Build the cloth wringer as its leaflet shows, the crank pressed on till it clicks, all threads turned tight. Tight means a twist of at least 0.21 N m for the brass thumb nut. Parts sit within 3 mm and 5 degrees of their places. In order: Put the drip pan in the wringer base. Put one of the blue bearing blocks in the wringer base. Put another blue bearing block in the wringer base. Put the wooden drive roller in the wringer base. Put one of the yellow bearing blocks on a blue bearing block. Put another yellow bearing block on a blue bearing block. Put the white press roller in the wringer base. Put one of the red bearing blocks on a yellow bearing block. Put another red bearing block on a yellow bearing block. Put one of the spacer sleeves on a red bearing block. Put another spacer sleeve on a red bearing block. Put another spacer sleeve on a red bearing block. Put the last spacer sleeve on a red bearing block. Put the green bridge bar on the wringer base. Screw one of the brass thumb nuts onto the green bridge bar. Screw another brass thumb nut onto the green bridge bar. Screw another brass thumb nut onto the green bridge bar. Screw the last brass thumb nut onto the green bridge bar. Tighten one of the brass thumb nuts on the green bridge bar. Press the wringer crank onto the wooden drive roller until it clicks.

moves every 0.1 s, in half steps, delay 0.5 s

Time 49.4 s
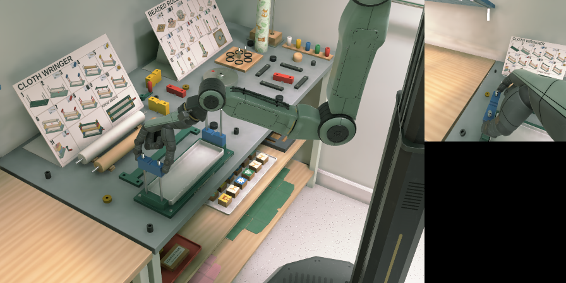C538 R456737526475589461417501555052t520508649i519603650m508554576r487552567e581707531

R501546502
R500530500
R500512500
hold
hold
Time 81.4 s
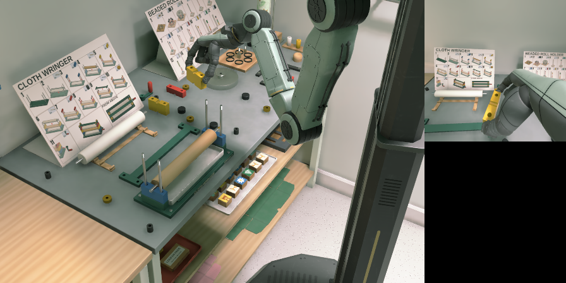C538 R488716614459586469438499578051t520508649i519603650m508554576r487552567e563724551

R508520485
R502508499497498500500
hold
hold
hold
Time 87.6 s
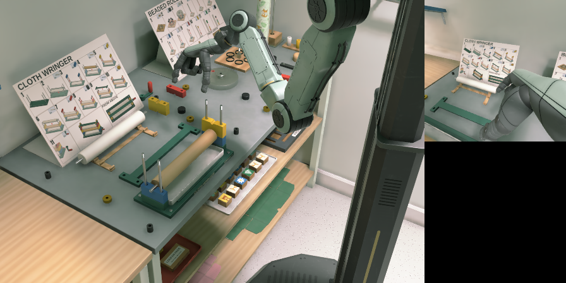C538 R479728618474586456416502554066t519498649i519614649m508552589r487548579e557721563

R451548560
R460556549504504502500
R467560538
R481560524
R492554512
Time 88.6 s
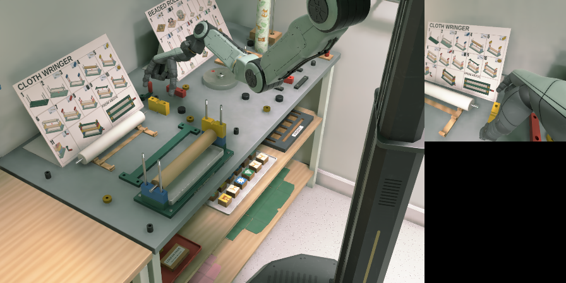C538 R450755651473586456416501554066t519498649i519614649m508552589r487548579e538703589

R501524502
R504546502
R503548500500502500500
R501536502
R500518500
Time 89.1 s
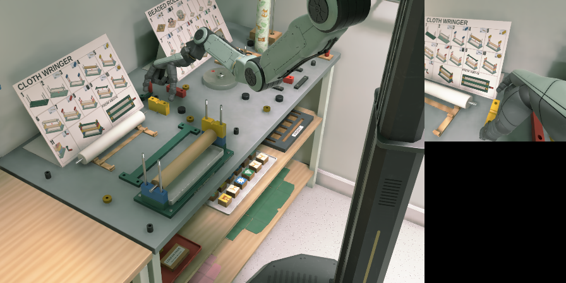C538 R450759651472586457416500555066t519498649i519614649m508552589r487548579e538702590

R500504500
hold
hold
Rt500501500i500494501
Rt500503500i500493501
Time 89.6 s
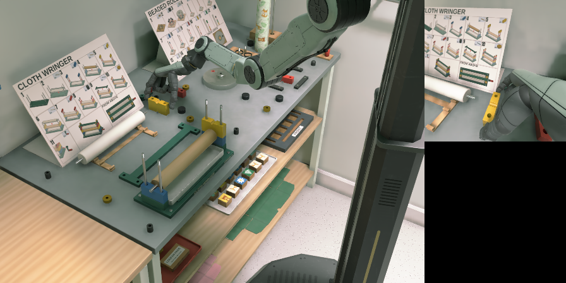C538 R451768651472586457417500555066t519498649i519614649m508552589r487548579e537701591

Ri500494500
Rt500503500i500497500
Rt500503500i500496500
Ri500495500
Rt500502500
Rt500502500i500496500
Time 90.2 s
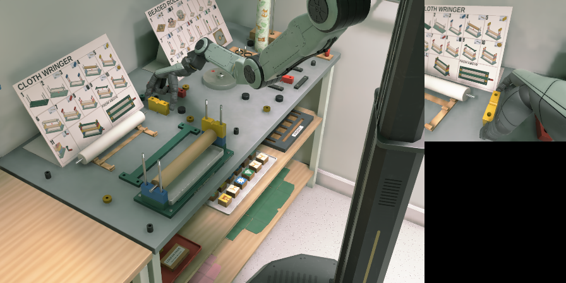C538 R451769651472586457417500555062t519500649i519609650m508552589r487548579e537701591

Rt500501500i500498500
Rt501507500i501492500m500500498r500500498
Rt500513500i501487499m500500496r500500496
Rt500515500i501485499
Rt500516500i501484499m500500496r500500496
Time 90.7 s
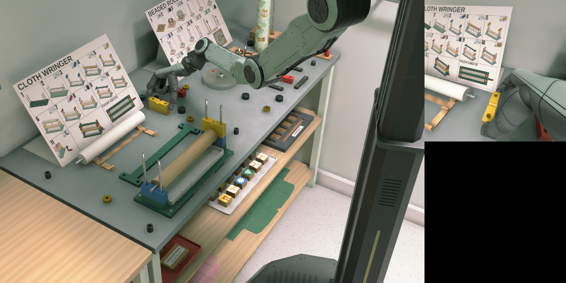C538 R451769651472586457417500555055t519504649i519603650m508552589r487548579e537701591

Rt501517500m500500496r500500497
Rm500500496r500500497
Ri502484499m500500496r500501497
hold
R500486500m500500496r500501497
R500462497
R501444489m500501497r500501498
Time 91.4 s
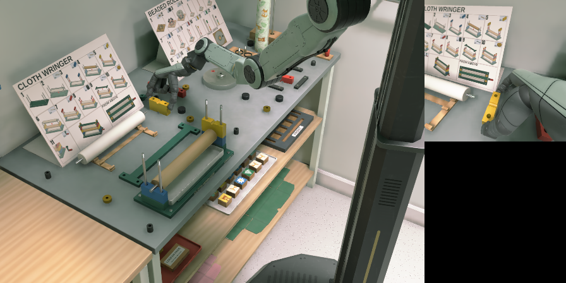C538 R451769651472586457417500555052t519505649i519601650m508553584r487548574e537701591

R501436473
R502434462r500502499
R502442443
R502456428
R503464414
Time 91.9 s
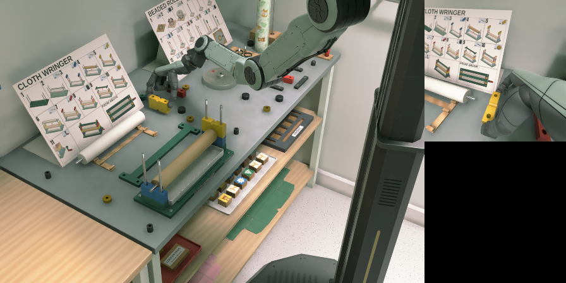C538 R451765651472586458417500555052t519505649i520601650m508553578r487550569e538702590

R504468402
R505470397
R505470397
R502470397
R502472397
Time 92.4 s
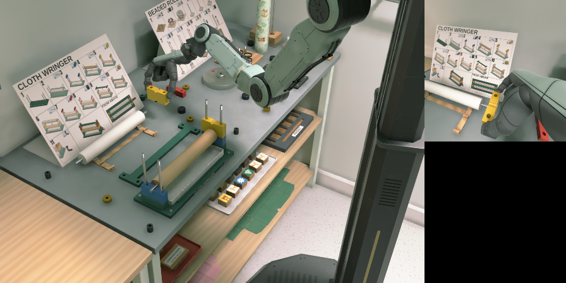C538 R451749639472586458417500556053t519505649i520601650m508554576r487552568e542711578

R503472398
R503470398
R503470398
R505470397
R506470398
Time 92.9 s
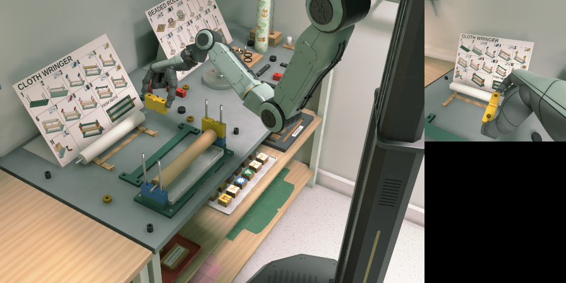C538 R452740611472586458417500556053t519505649i520601650m508554576r487552568e549720560

R504470400
R503468398
R504468400
R504470400
R504470400
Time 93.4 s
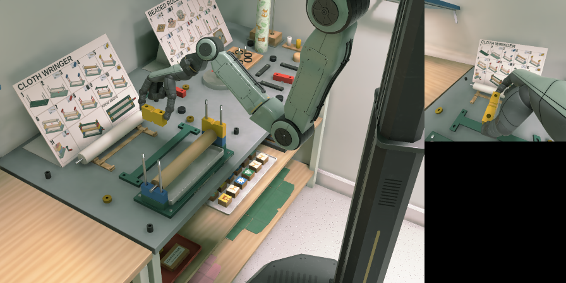C538 R453731582472586458417500556053t519505649i520601650m508554576r487552568e557724546

R504470400499500498500
R503470398
R503480411
R503494432
R502504459
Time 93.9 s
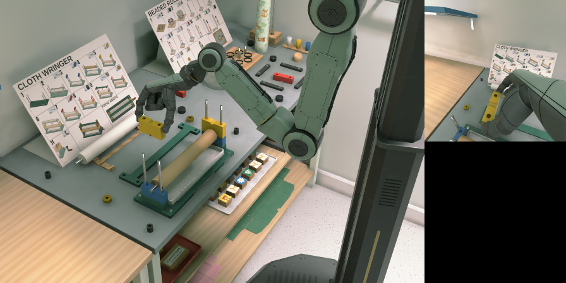C538 R455723554471586458417500556053t519505649i520601650m508554576r487552568e563725538

R501504483
hold
Rt502516500i501484499r500500499
hold
hold
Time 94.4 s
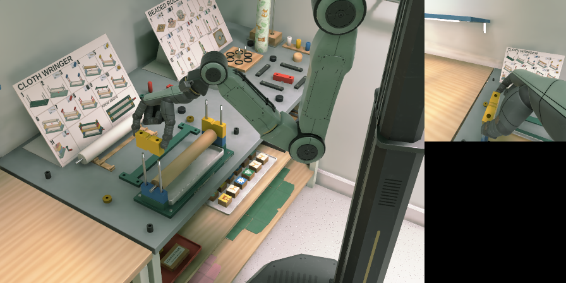C538 R456717529472586458417500556053t519505649i520601650m508554576r487552568e565726535

R498502501497498500500
R497504503
R498506501
R500508500
R500510500
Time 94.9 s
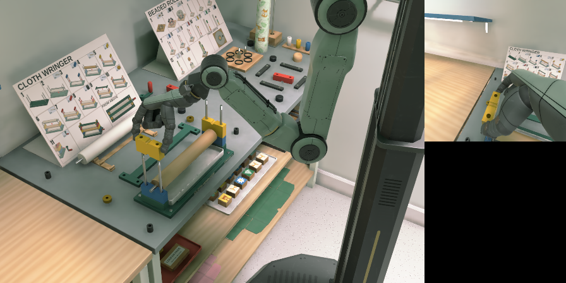C538 R456718527472586458417500556053t520505649i520601650m508554576r487552567e565726534

R501508502
R501508502
R500508500
R500508500
hold
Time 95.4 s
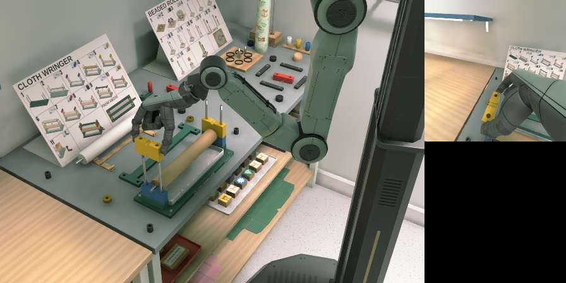C538 R456719527473586456417501555053t520505649i519601650m508554576r487552567e566726534

R500502500
hold
hold
hold
R502518499
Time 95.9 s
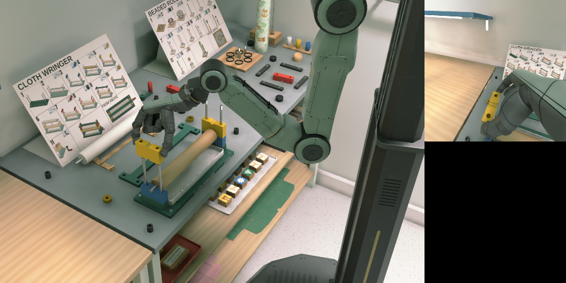C538 R456722527473586456417501555053t520505649i519601650m508554576r487552567e568726534

R502538499
R500552500
R501558502t500516500
R501562502
R500562500
R500560500500502500500
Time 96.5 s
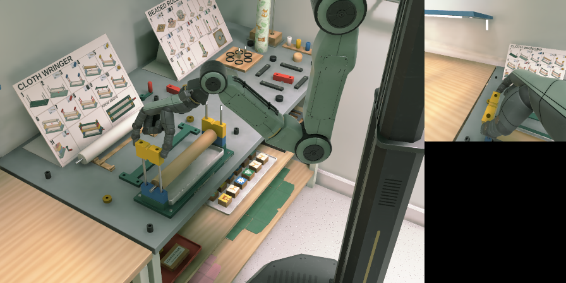C538 R456724527473586456417501555053t520505649i519601650m508554576r487552567e569726534

R502556499
R502542499
R501528502
R501514502
hold
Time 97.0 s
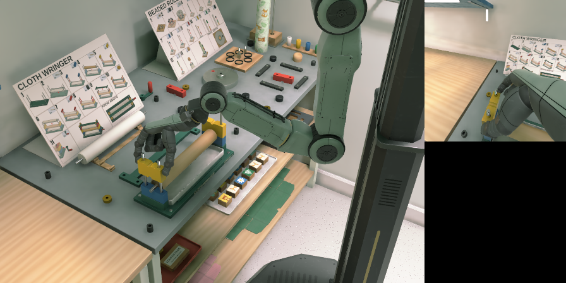C538 R456740527473586456416501555053t520505649i519601650m508554576r487552567e578726534

hold
hold
Rt500508500i500492500
R500498500t500501500i500500501
Rt500499500i500501500
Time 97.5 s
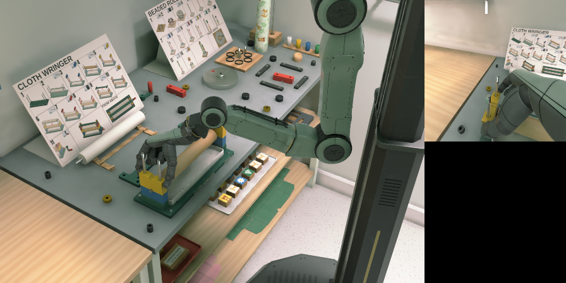C538 R456750527472586457417501556053t520505649i520601650m508554576r487552567e582725533

R500494500
R502478506t500499500i500500499
R506458510t500499500i500501500
R507448512t500495500i500505500m500500501r500500501
R507450512t500492500i500511500m500499506r500498506
R504470507t500494500i500509500m500500507r500496508
Rt500498500m500500507r500497508
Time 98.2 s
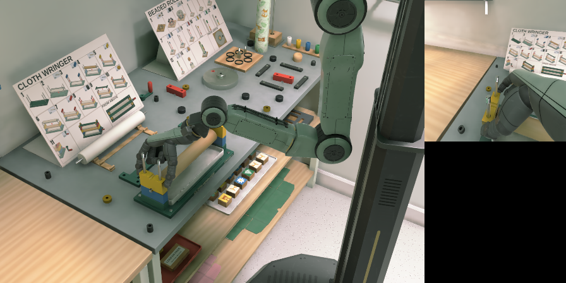C538 R456749527473586457417501556056t519503649i520603650m508554576r487552567e582725533

Rt500502500m500500507r500499506
Rm500499506r500500504
Rt500502500
Rt501500500i502502500m500500506
Rt500496500i505506500m499502524
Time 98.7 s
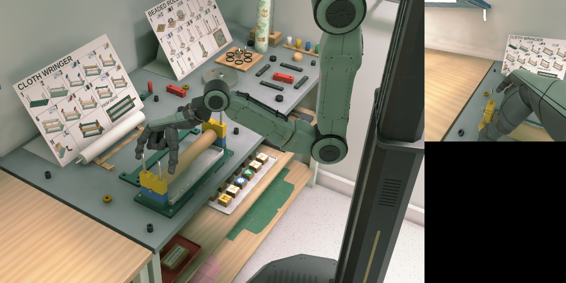C538 R458738530472586457417501556068t519496649i519613650m508553582r487548574e579726533

Rt500492499i507509500m498526549r500500501
Rt500490499i508509500m500564552
Ri506505499m501561532
Rm502544509
Rm501519500
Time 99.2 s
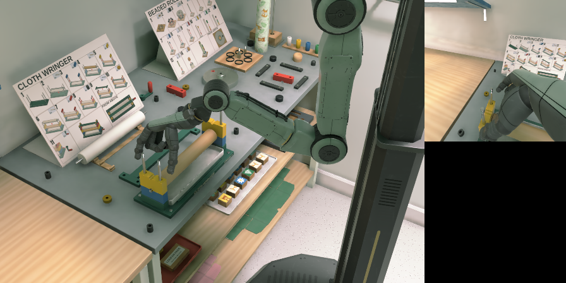C538 R458738530472586457417501556067t519498649i521615650m508552593r487548579e579726533

Ri501503499
hold
hold
R490492516503500497500t500507501i500498500m500497500
R477486538506500495500t500511501i500494500m500493500
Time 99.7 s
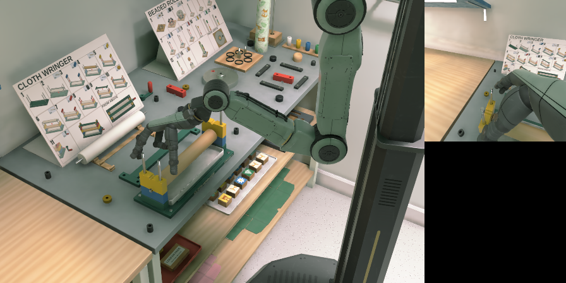C538 R458738530472586457417501556115t519487647i530622650m508620650r487548580e579726533

R462494558508500491500t500513501i500492500m500490500
R451506575510500487500t500511500i500493499m500489500
R447514584512500487500t500511500i500492499m500489500
R447518584514500486500t500510500i500491500m500490500
R447522584514500486500t500511500i501490500m500490500
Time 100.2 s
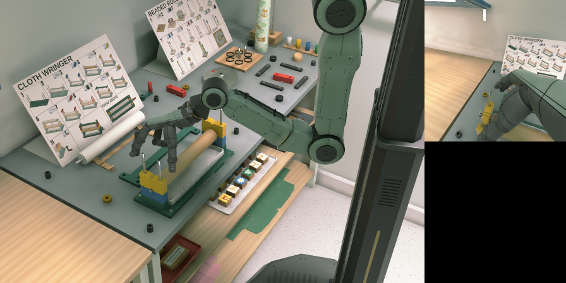C538 R456737532473587458417502556111t520491648i530620651m508623650r487548580e577726533

R447522584515500487500t500510500i500490500m500490500
R449522582514500488500t500503500i500490500m500490500
R448522581512500487500t500502500i500496500m500495500
R448524581515500487500t500498500i500500499m501500500
R448524581515498487500t500504500i500499500m500499500r500500499
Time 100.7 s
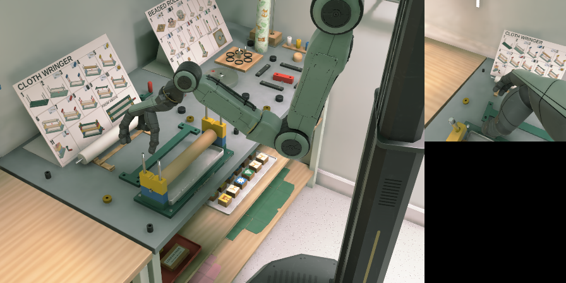C538 R443740554485593467417507556078t520509649i530606650m508606650r487548580e556725538

R448526581514498488500t499500500r500501500
R448528581514500488500t500501500i500499500m500499500
R451532578514500488500t500506499i500496499m500496499r500500499
R453534571512498490500t500501500i500499500m500499500r500499500
R463536555510498494500t500503500i500498500m500498500
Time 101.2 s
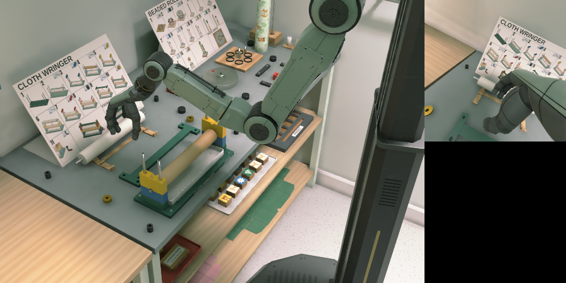C538 R429747578498598478418511556063t520515649i531597650m508597650r487548580e535718547

R476534536510500497500t500498500i500501500m500501500r500500501
R489522517
Ri500501500m500501500
R500502497501500502500
R500502497
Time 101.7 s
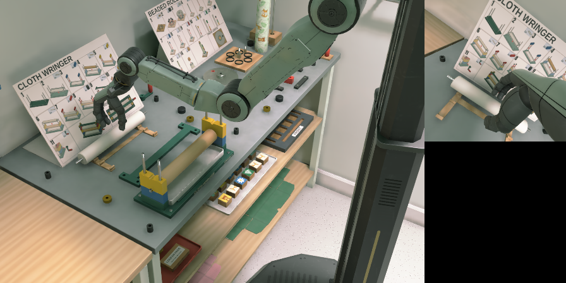C538 R416756599511599488418516555055t520519649i531594650m508594649r487548579e517706558

hold
R499514498
R500532497
R502540499
R500542500500502500500
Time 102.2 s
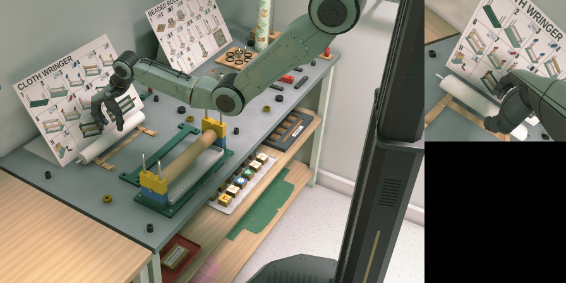C538 R414760603512599492418515556057t519518648i531594650m508594649r487548580e513703560

R500534500
R500524500500500500500
R500514500
hold
hold
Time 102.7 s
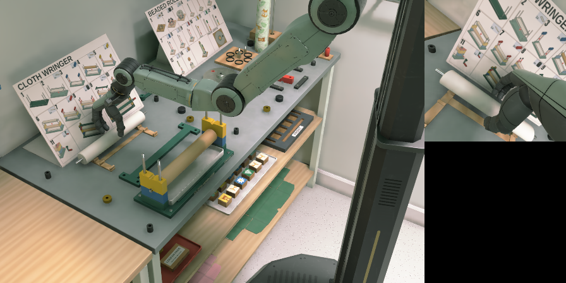C538 R414767603512599492418515556057t519518648i531594650m508594649r487548580e513703560

hold
Rt500503500i500497500m500497500
Rt500505500i500495500m500496500
Rm500496500
Rt500504500i500496500m500496500
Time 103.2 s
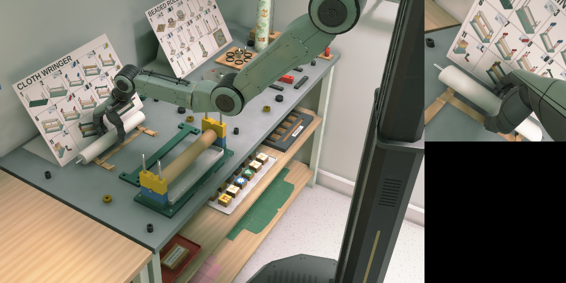C538 R414771603512599492419515556057t519518648i531594650m508594649r487548580e512703560

Rt500504500i500496500m500496500
Ri500496500m500496500
Rt500503500i500496500m500496500
Rt500503500i500496500m500496500
Rt500499500i500501500m500501500
Rt501511498i500496499m500496499r500500499
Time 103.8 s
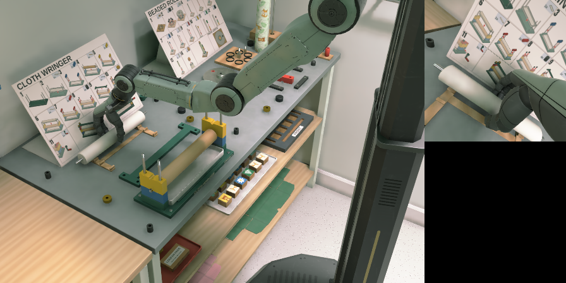C538 R414771603512599491419515556047t520523648i530589650m508589649r487548580e512703560

Rt502524494i499489497m500489496r500500496
Rt503534490i498483496m499483494
Ri498483496r500500496
Rt503532490i498482496m499483495r500500497
Rr500500497
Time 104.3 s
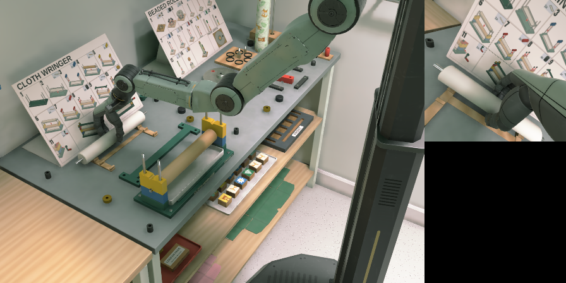C538 R414771603512599491419515556042t520526649i531586650m508586650r487548580e512703560

Rt503533489m500483494r500501497
Rr500501497
hold
Rr500501497
R500498500
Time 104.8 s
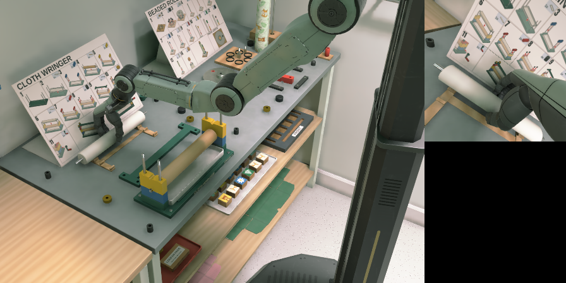C538 R414772603512599491419515556036t520529648i530584650m508584649r487548574e512703560

hold
Rr500501498
hold
hold
R509474495
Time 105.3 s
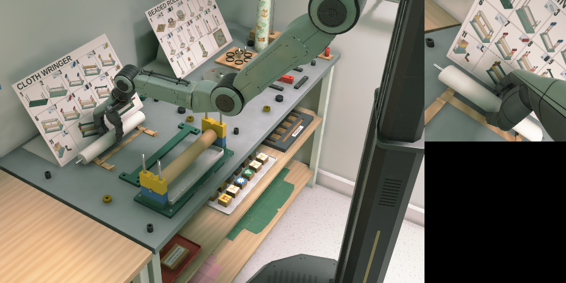C538 R414772603512599491419515556036t520529648i530584650m508584650r487550570e512703560

R517452489
R529442478501500502500
R544438468503500503500
R553440463
R557442459501498502500
R565444456503498503500
R569442452
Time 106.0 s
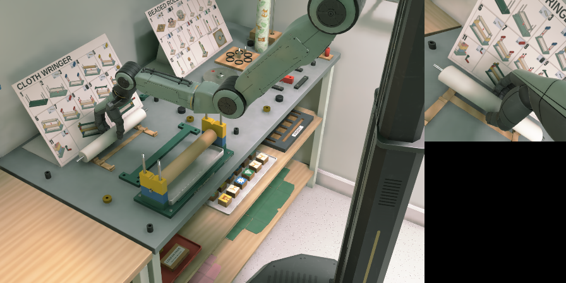C538 R415767602512599492419515556036t520529648i530584650m508584650r487551567e515705559

R572440449501500502500
R572438449503500503500
R572440449
R571440451501498502500
R571440451501498502500
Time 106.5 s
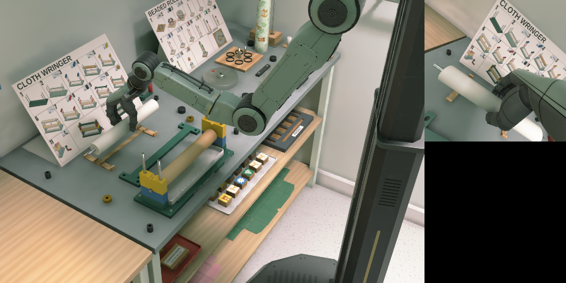C538 R430751591508599494418510556036t520529648i530584650m508584650r487551567e530715551

R572440449501500502500
R572440449501500502500
R572440449501500502500
R572452449501500502500
R569484452501498502500
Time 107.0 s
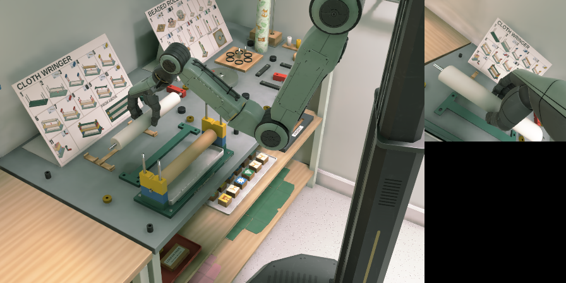C538 R450735578505600497417505556036t520529648i530584650m508584650r487551567e544722543

R559524458501498502500
R535564476
R512584493
R500578500
R498554501
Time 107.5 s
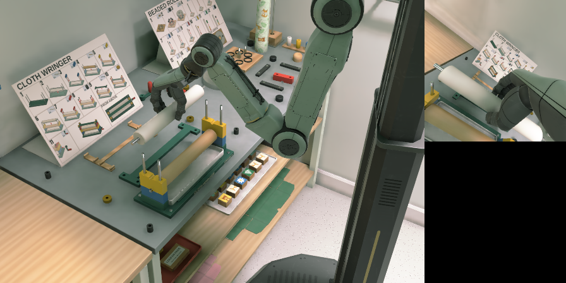C538 R470721564501600499417501556036t520529648i530584650m508584650r487551567e555724538

R500524500
hold
hold
hold
hold
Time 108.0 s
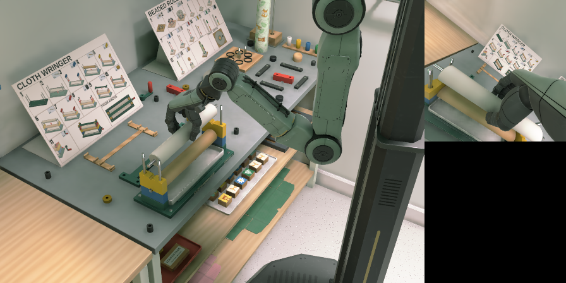C538 R478737558500600500417500555036t520529648i530584650m508584650r487551567e577726533

R498498501
R498500501500502500500
R498504501
R498506501
R501508502
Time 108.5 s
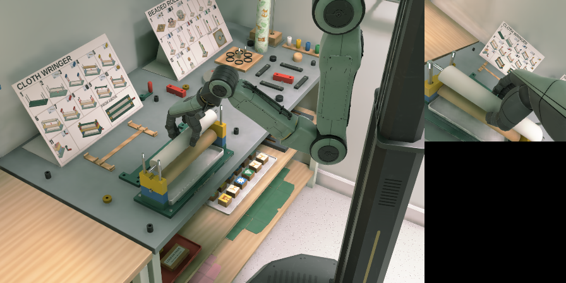C538 R478740558500600500417500555036t520529648i530584650m508584650r487551567e579726533

R502506499
R502506499
R500506500
R500508500
R500508500
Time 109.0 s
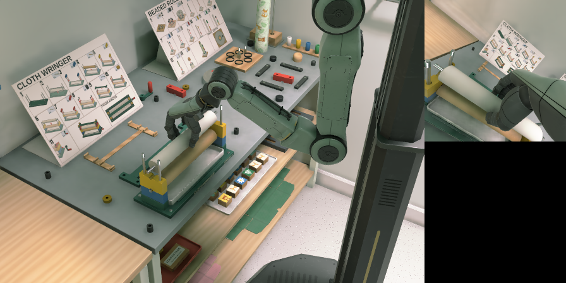C538 R478742558500600500417500556036t520529648i530584650m508584650r487551567e579726533

R503506500
R503504500
R500506500
R500506500
R500506500
